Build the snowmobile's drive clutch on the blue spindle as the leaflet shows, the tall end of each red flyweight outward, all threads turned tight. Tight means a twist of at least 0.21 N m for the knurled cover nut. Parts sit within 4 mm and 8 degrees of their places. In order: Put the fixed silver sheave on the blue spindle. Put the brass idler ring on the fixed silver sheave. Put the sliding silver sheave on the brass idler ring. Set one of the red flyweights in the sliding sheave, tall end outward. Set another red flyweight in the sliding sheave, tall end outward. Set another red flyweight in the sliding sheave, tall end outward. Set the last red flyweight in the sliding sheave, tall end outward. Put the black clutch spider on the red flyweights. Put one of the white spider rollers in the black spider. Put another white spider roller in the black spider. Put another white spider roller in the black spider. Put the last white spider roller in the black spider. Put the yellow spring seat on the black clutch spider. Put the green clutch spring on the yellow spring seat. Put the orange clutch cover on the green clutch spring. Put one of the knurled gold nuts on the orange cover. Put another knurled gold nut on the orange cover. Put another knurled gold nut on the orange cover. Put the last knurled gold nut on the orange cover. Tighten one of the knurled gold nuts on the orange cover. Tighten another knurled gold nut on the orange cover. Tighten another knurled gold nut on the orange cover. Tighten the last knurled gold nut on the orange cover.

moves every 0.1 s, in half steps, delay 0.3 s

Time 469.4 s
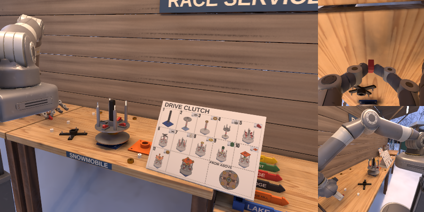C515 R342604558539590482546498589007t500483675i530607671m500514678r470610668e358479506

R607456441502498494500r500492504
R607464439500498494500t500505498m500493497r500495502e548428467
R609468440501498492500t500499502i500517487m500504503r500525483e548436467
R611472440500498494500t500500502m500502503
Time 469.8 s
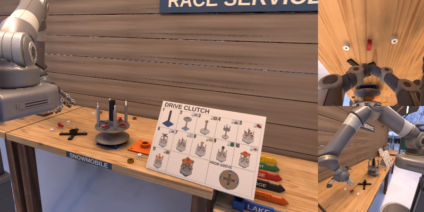C515 R364592546542589485544494589000t500487674i530608670m500507675r470600674e369457499

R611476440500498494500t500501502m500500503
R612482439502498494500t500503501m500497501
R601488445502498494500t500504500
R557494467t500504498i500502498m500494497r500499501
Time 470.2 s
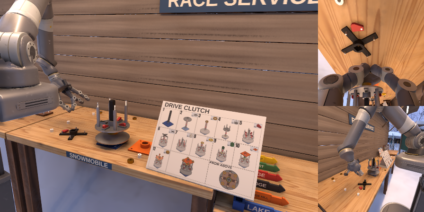C515 R389586532546588487542491590000t500487676i530622660m500509678r470623659e379443491

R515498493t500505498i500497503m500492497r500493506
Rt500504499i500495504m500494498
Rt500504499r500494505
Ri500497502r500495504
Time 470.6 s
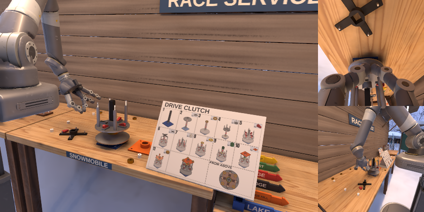C515 R403584525548587489541489590000t500488676i530622660m500508678r470622659e383438486

Rt500503499i500497502m500495498
R500500500t500493503i500499501m500505502r500499501
Rt500471508i500503498m500529506r500504497
Rt500438506i500507494m500560506r500507494
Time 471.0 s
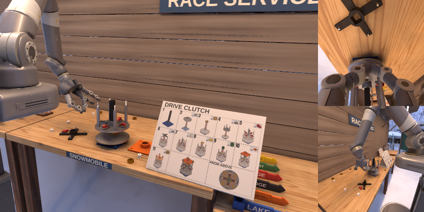C515 R403585525549587488541489590000t500488676i530616664m500508679r470615665e383438487

Rt500436500i500507494m500567499
Ri500506495m500545495r500505496
Rt500472492m500529492r500505496
Rt500482493r500505496
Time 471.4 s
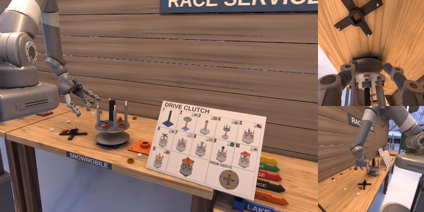C515 R403585525549587488541489590099t500439685i530621660m500561686r470619662e383438487

Rt500488495
R498498499t500496497m500499499
R492492504501494503500t500508499m500489500r500501499
R485484507502486505500t500510499m500488500
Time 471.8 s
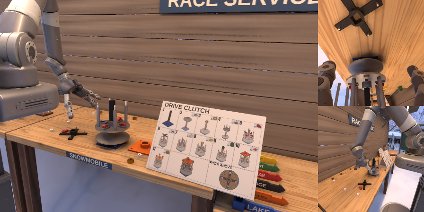C515 R403585525549587488541489590152t500411677i530625657m500589678r470624658e383438487

R483484505505468510500t500511499m500489499
R485490501505448517500t500508499m500490499
R485496499504432523500t500507500m500489500
R487498500503426527500t500506500m500488500
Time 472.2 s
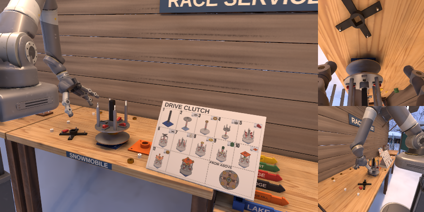C515 R400582526546589496530489595132t500420676i530625657m500576678r470624657e383435483

R487502500499430525500t500507500m500487500
R487504500496434524500t500508500m500488500
R489506502494440521500t500508500m500488500
R490508503493450519500t500509499m500488498
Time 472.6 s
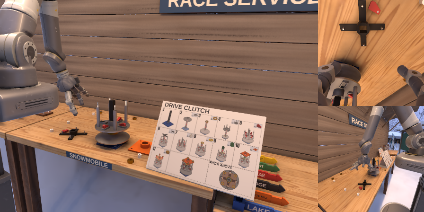C515 R396582527525595517479488597110t500428676i530625657m500561678r470625657e390427473

R490510503492456516500t500509499m500488493
R490510505491456514500t500510500m500488488
R490512505489454513500t500510500m500488485
R488514504486452514500t500510500m500496492
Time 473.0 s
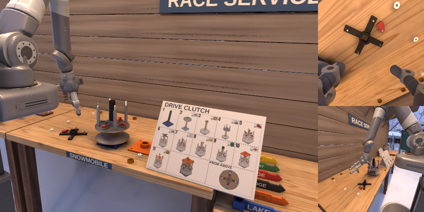C515 R393583527504598519443487581084t500438676i530625657m500545675r470625657e406428471

R487516506486450514500t500510498m500497494e618566509
R485518507484444513500t500512491
R483520506481440512500t500512486m500498498
R480526508478436509500t500512487m500498499
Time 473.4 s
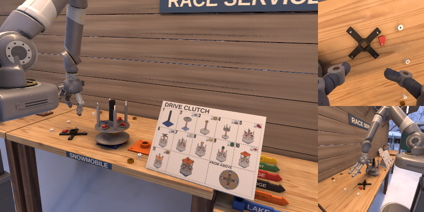C515 R390586528490599508418487556063t500449675i530625657m500535662r470625657e429438473

R476530508476430506500t500508498i500498502m500492498r500497503
R476534508474424501500t500499499i500499500m500500501r500500499
R476536508474422497500t500499496m500502501
R474538507475422493500t500500496m500502500r500501499
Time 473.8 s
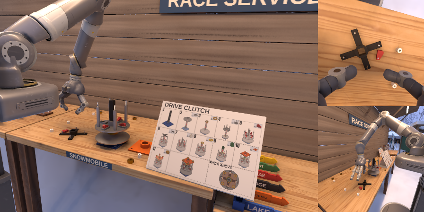C515 R385592529485598485402486512044t500464662i530624657m500531659r470624658e440456483

R475538506474424489500i500505496m500502500
R475536504476424485500t500500499i500505496r500503497e394552570
R478536503479422482500r500504496e385544558
R480536501484424479500i500503497e379534545
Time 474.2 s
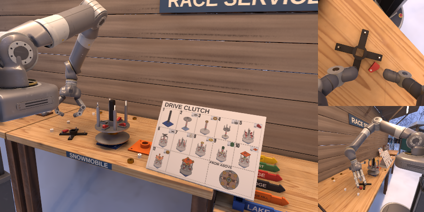C515 R380600530505592461411486457045t500464659i530620661m500532660r470621660e425470500

R482534502489430479500e384526532
R487532502492444480500e405524521
R494532500497464486500
R498528499500482494500
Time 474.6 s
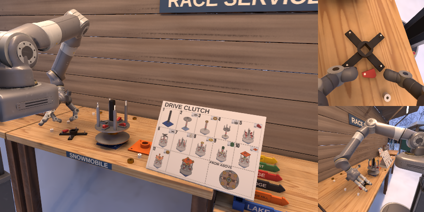C515 R376608530539584461446487417046t500464658i530624657m500533660r470621660e401479511

hold
R499502502
hold
R500500500
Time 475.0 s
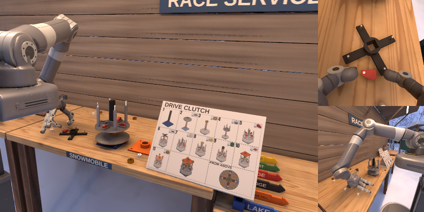C515 R376613530550580468460488409046t500464658i530625657m500533660r470621660e392483513

R500506500
R500520500
R500532500
R500534500
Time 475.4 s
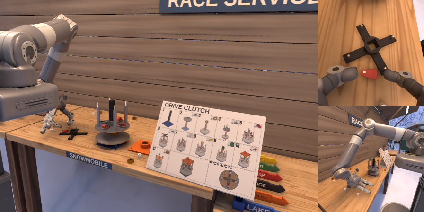C515 R376614530550580468460489409046t500464658i530625657m500533660r470621660e392483513

R500526500
R501512498500500500500
hold
hold
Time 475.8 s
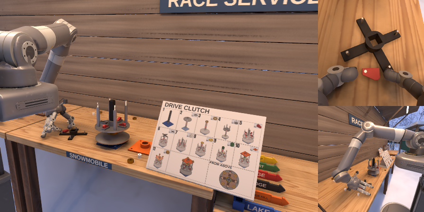C515 R376620531550580468460489409045t500464658i530625657m500533659r470621660e390489514

Rt500504500m500496501r500504496
hold
Rt500503500m500496500
Rt500506500m500495500r500504496
hold
Rm500496501
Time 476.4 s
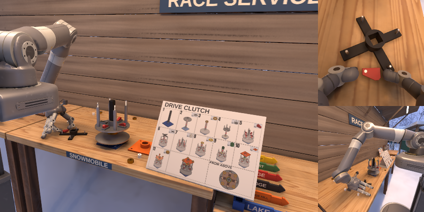C515 R375620531550580468460488409040t500467658i530625657m500530660r470620661e390489514

Rt500503500m500496501
Rt500499500m500496501
Rt500500499i500499501m500498499r500504496
Rt500501499i500494505m500497499r500502499
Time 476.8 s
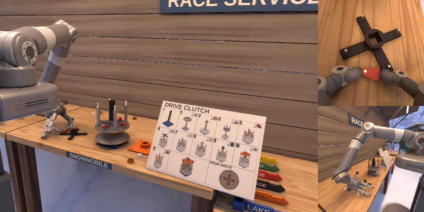C515 R375620530550580468460488409031t500471658i530625657m500525659r470620661e390489514

Ri500493506r500499500
Rt500504499i500492506m500496499r500499501
R500502500i500492506r500495504
Ri500493505r500494505
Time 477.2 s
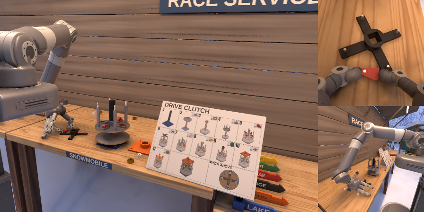C515 R376620530550580468460488409029t500471658i530621660m500524659r470620661e390489514

Rr500497502
hold
Rr500497502
Ri500499501r500495504
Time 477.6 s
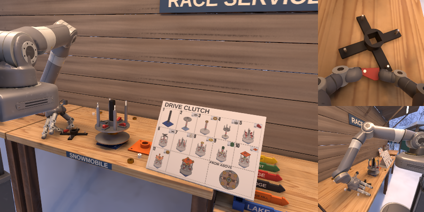C515 R375620530550580467460488409028t500472658i530613666m500524659r470618663e390489514

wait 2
R502492501r500497502
R502470501
R502456501502506501500
R505458504504516506500t500504499i500497502m500494498r500495503
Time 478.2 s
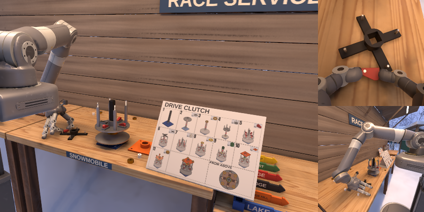C515 R376620531550580467460488409028t500472658i530611668m500524659r470615665e391488514

R510466508506530513500i500495503m500493498r500493505e564474487
R517474512511548521500t500505498i500494503m500492497r500492505e599480481
R524478517516562525500i500495503m500491496r500493504e617478470
R528480517520566527500t500506498i500494503m500490496r500495503e623478460
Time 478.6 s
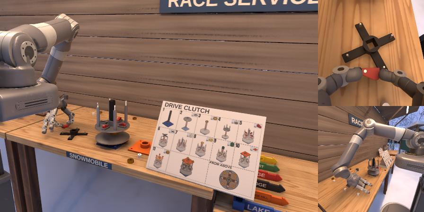C515 R376611531542583464450488414028t500473658i530608669m500524660r470610668e398481512

R529482519525568524500i500493504m500489495r500494503e623476449
R530484522529570521500i500494503r500494503
R530486524530570517500i500495502
R530490522531568514500i500496501r500495502
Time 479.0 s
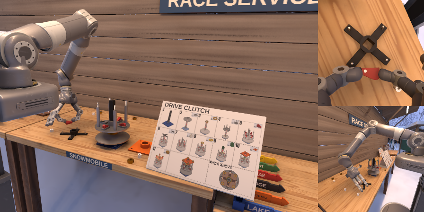C515 R381607536508594466417488446028t500472658i530601674m500524660r470603673e424476503

R530494522531564509500
R527496520530558505500
R523498519527552501500
R518500515522544499500
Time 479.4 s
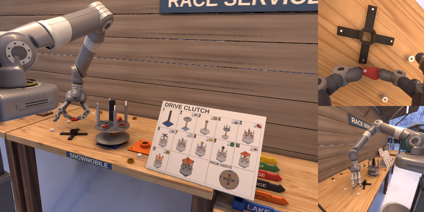C515 R387605541487599491401487491028t500472658i530595676m500523660r470596675e440469491

R515502512518534498500
R513504511514528497500
R511504510512526496500
R511502510513526494500e424460517
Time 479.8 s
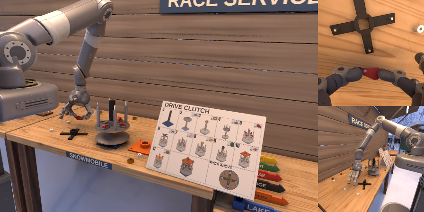C515 R392605545488599512404486522028t500472658i530595676m500523660r470596676e437460488

R510502508513526494500e412462519
R508502507511524493500e426474516
R507504505508522495500e455490511
R508504507508522495500e486502508
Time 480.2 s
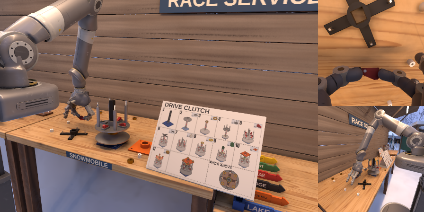C515 R394606548495597523409486540028t500472658i530595676m500523660r470596676e422452491

R510504508509522493500
R507504509511522493500
R509506512514532490500
R517512519519552483500
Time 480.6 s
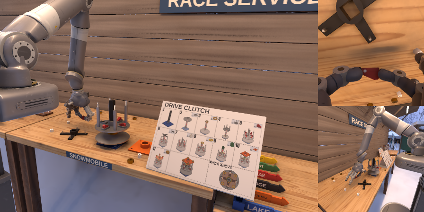C515 R396607550504596529417487554028t500472658i530595676m500523660r470596676e417452493

R515518523520564475500i500500501m500490495r500499501
R513520522519566471500m500489495
R513520516514560473500
R517520512508546477500
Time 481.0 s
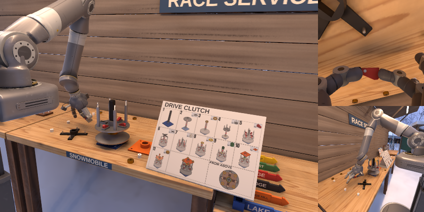C515 R400610553527590535439487578028t500472658i530595676m500523660r470595676e414460499

R524524511505528485500
R529532508503512492500
R526526503m500491496
R513512500t500505498i500499500m500492496
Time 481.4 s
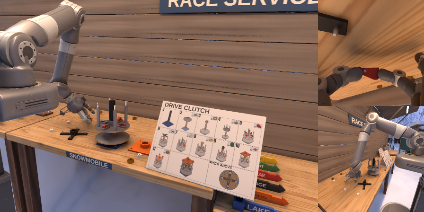C515 R404614557552581528468488594027t500472658i530595677m500523660r470595677e402471507

Rm500491496
Rt500506497m500490495
Rm500489495
R501502498503496499500
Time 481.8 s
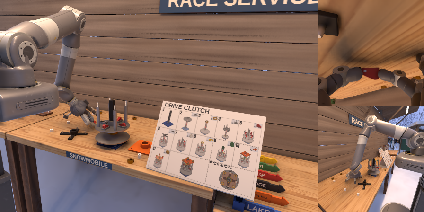C515 R408618557553580528469487594028t500472658i530597675m500523660r470595677e403474508

R501506498511490500500
R499508497515488499500
R499508496513490498500
R501506498507494498500
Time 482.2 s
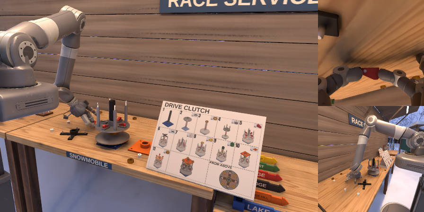C515 R408619557552578535465482592027t500472658i530596676m500523660r470595677e403474508

R500504500
R498502499
hold
hold
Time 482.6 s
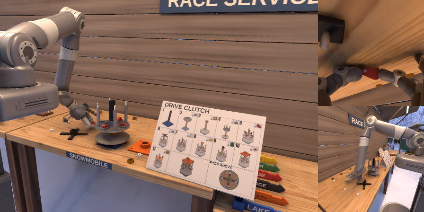C515 R408619557551576541462478590027t500472658i530595676m500523660r470595677e402475509

R498504499t500503499i500499500m500494498
Rt500499500i500499500m500499500
Rt500498500i500500501m500501500
R500502500t500497500i500500501m500503500
Rt500495500i500499500m500504499
Rt500491500i500504498m500509499r500509496
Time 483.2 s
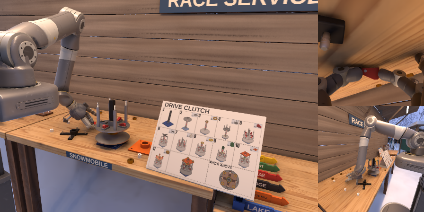C515 R408620557551576541462478590028t500472658i530595676m500524661r470595677e402475509

Rt500490501i500519489m500508500r500517491
R496500499t500491501i500518490m500505500r500517490
R485488495t500492501i500518488r500514491
R473472492i500513490r500512491
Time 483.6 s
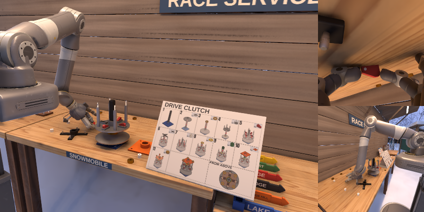C515 R408619557551576541461478590039t500468657i530598675m500530660r470600674e402475509

R466460494499512502500t500500501i500509492r500510492
R467460497497528503500t500503500i500505495r500508493
R480464503493552506500t500504500e505498498
R493468508490572509500i500502499e519518505
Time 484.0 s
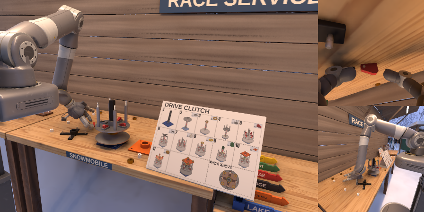C515 R404615556551576540462478590050t500460658i530621661m500533660r470618663e400471508

R505472510489584513500e523528508
R510476512491588514500e526536510
R516478514492588516500e533542510
R524482515494588517500e540544506
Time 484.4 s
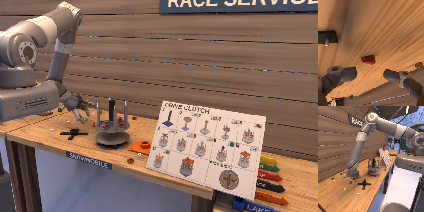C515 R400607556558581512506482598046t500463658i530625657m500533660r470624657e402472508

R529486515498588516500e548544503
R526492511500584517500e552540498
R523498508503578516500e557534491
R519504507504568512500e553528488
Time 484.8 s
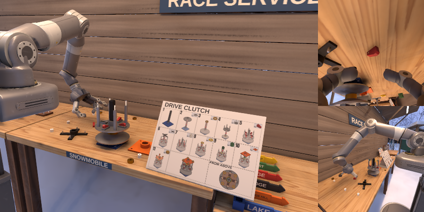C515 R404603558541587472568491573046t500464658i530625657m500533660r470625657e411482510

R514514503504544508500
R506524500502522505500
R500518500
hold
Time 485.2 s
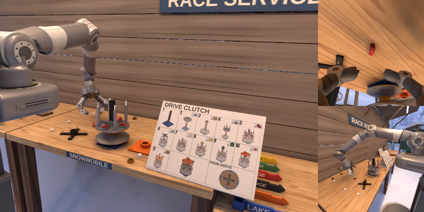C515 R408603560512590458597499525046t500464658i530625657m500533660r470625657e421489508

hold
R502500501500500500500
hold
hold
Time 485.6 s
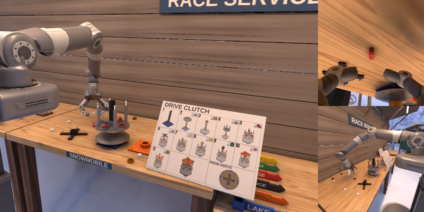C515 R408606560508591458598500519046t500464658i530625657m500533660r470625657e422490508

hold
hold
R498500499
hold
hold
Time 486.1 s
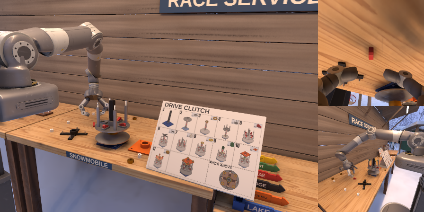C515 R408606560508591458598500519046t500464658i530625657m500533660r470625657e422490508

hold
Rt500498502m500503502
Rt500491511m500515512
Rt500468520m500535519
Rt500452516m500542515
Rt500459507m500534506
Rt500474498
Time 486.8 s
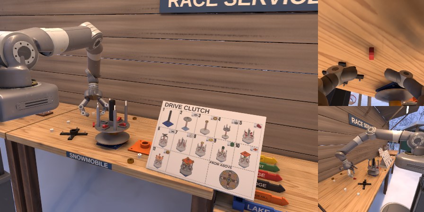C515 R408606560508591458598500519063t500458665i530625657m500544669r470625657e422490508

Rt500488497m500512498
hold
Rm500504499
Rt500508500m500491500
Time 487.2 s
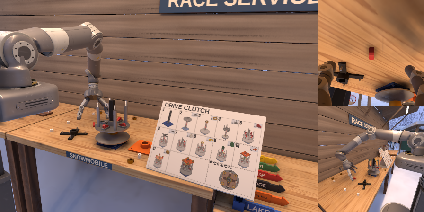C515 R408606560508591458598500519150t500411677i530625657m500585679r470625657e422490508

Rt500512500m500488500
Rt500511500m500489500
R500502500t500509499m500489499
Rt500507500m500489500
